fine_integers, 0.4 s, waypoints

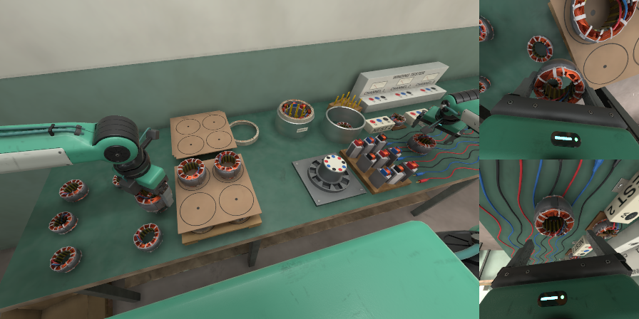R 486 -925 85, 19 -46 -87, 93 38 1, 110. L 444 131 148, -1 1 -100, -61 -79 0, 86. Base. Head -16 50. Camera 130 -23 613, 62 -17 -77, -27 -96 0
48620,-92471,8523,14974,22219,-3872,10957,44400,13101,14810,-29701,10158,199,8625,0,0,0,-2711,8698

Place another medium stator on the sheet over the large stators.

48605,-92495,8513,14974,22216,-3865,11000,41234,4839,17302,-29734,10189,176,7611,14,5,1,-2708,8697
